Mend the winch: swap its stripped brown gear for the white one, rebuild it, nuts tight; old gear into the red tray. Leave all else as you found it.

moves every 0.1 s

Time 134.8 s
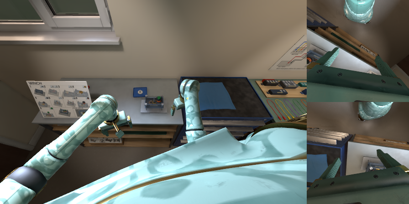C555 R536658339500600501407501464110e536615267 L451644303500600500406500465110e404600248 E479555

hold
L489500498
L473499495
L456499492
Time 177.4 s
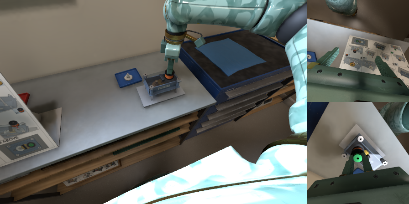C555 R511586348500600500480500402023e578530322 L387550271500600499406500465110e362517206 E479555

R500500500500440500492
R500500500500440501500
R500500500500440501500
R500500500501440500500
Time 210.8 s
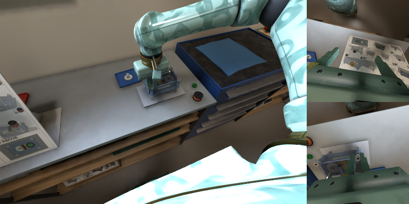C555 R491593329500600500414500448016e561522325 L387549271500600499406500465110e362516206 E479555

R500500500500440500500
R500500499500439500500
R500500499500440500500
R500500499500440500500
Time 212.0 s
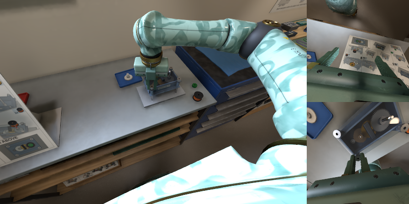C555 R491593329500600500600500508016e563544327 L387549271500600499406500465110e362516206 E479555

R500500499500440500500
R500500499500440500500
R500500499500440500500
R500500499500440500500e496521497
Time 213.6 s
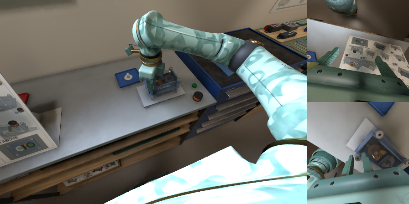C555 R491593329500600500540500592025e562553326 L387549271500600499406500465110e362516206 E479555

R500499500500560500500e503484502
R500499500500560500500
R500500499500560500500
R501499499500560500500
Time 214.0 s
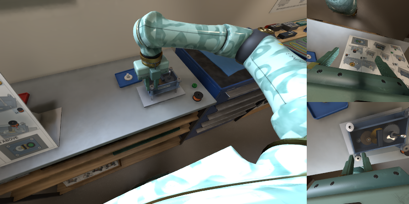C555 R491593329500600500593500537025e563546327 L387549271500600499406500465110e362516206 E479555

R501499500500560500500
R500499500500560500500
R500499500500560500500
R500499499500560500500
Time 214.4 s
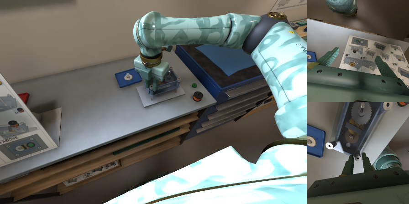C555 R491593329500600500587500451025e563538327 L387549271500600499406500465110e362516206 E479555

R500500499499560500500
R500500499499560500500
R500499500500560500500
R500499500500560500500
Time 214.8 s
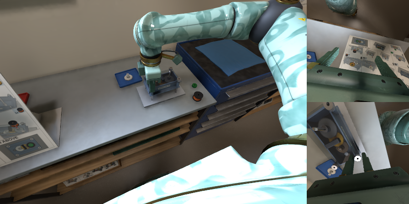C555 R491593329500600500506500400025e563531326 L387549271500600499406500465110e362516206 E479555

R501499499500560500500
R501499500500560500500
R501499500500556500500
R500499500500536500500
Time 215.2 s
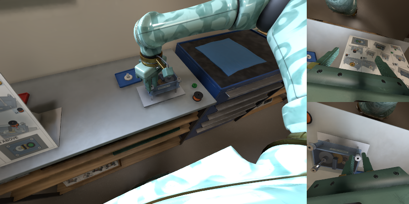C555 R491593329500600500434500425025e561523325 L387549271500600499406500465110e362516206 E479555

R500500499
hold
hold
R500499499500475501484
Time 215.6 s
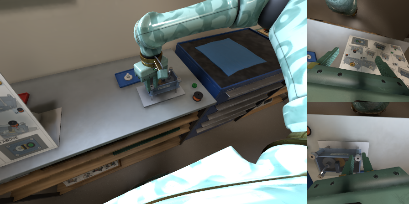C555 R491593329500600500420500440025e561522325 L387549271500600499406500465110e362516206 E479555

R500499499500450501500
R501499500500441500500
R500499499500440500500
R500499500500440500500
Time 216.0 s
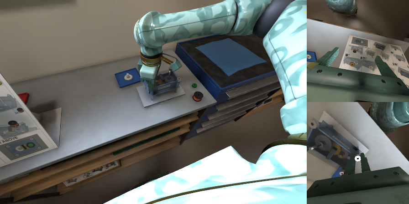C555 R491593329500600500487500401017e563529326 L387549271500600499406500465110e362516206 E479555

R500499500500440500500
R500499499501440500500e501521501
R500499499500440500500
R500499499500440500500
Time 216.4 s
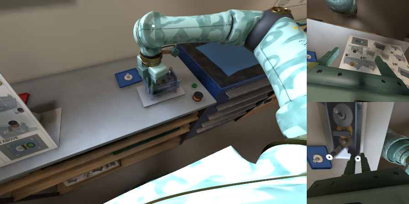C555 R491593329500600500560500420017e563537327 L387549271500600499406500465110e362516206 E479555

R500499499500439501500
R500499499500439501500
R500499499500440501500
R500499499500440500500
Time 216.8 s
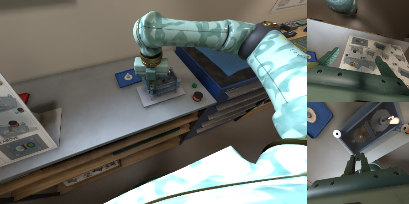C555 R491593329500600500600500497017e563545327 L387550271500600499406500465110e362516206 E479555

R500499499501440501500
R500499499500440501500
R500499499500440500500
R500499500500440500500e495520497
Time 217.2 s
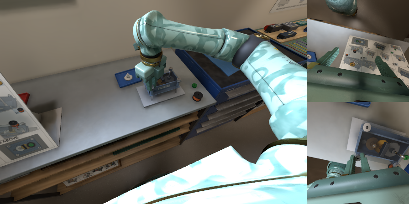C555 R491593330500600500556500583017e562551326 L387550271500600499406500465110e362517206 E479555

R500499500500440500500
R501499499501440500500
R501499499501444500500
R500499499500465500500
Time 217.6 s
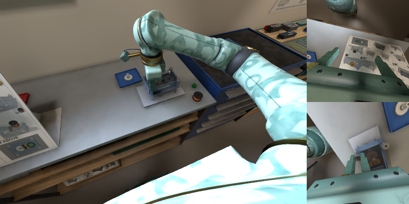C555 R491593330499600501482499598017e560559325 L387550271500600499406500465110e362517206 E479555

R500500500500487500500
R500500500500498500500
hold
R500498499
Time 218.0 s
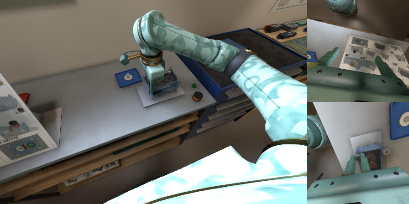C555 R491593330499600500462499592017e560560324 L387550271500600499406500465110e362517206 E479555

R500496499
R500493499500504500500
R501491499500522500500
R502490498500542500500e505481504
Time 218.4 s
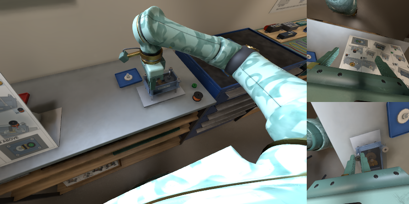C555 R491590329500600500475499597017e560557325 L387550271500600499406500465110e362517206 E479555

R504491494500553500500e507479504
R506494491499556500500
R507497488499557500500
R508500486500557500500
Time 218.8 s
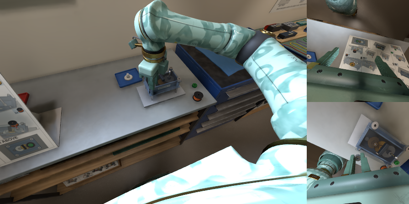C555 R493588326500600500553500585017e564547326 L387549271500600499406500465110e362516206 E479555

R508504485500558500500
R508508486499559500500
R508510488499559500500
R507512489499560500500
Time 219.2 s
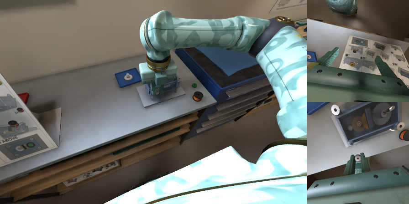C555 R496590321500600500597500525017e569540326 L387549271500600499406500465110e362516206 E479555

R506513490500560500500e505494498
R505514491500560500500e503496499
R504515492500560500500
R504516493499559500500
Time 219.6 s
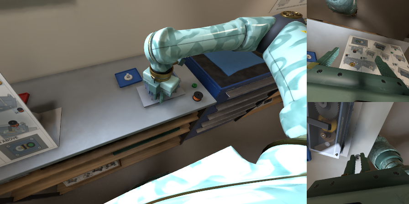C555 R498597317500600500580501440017e570538325 L387549271500600499406500465110e362517206 E479555

R503516495499559500500
R503516495500559500500
R502516496500559500500
R502516496499558500500
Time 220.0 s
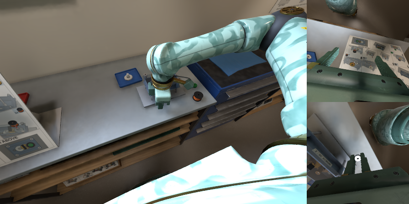C555 R500604314500600500506500400017e570536325 L387549271500600499406500465110e362516206 E479555

R502516498499557500500
R501515499500556500500
R501513499500555500500
R500512499500551500500
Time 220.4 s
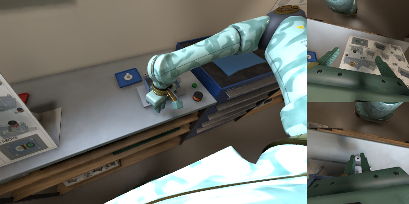C555 R500611314500600500429500429017e568535326 L387549271500600499406500465110e362516206 E479555

R500514499500532500500
R500516499500512500500
R501511500
hold
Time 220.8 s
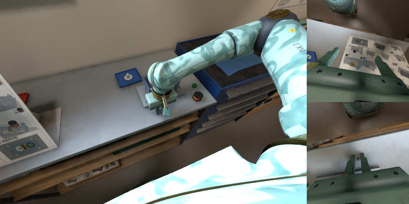C555 R500617313500600499407500462017e567538326 L387549271500600499406500465110e362516206 E479555

hold
hold
R500500500
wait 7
R500500500500500500510
R500500500500500500508
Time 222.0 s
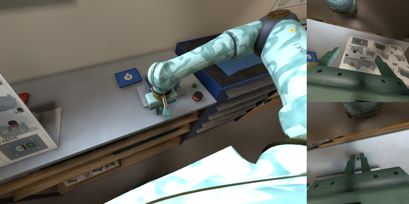C555 R500617314500600499408500462017e567538326 L387549271500600499406500465110e362516206 E479555

hold
hold
hold
R501494499
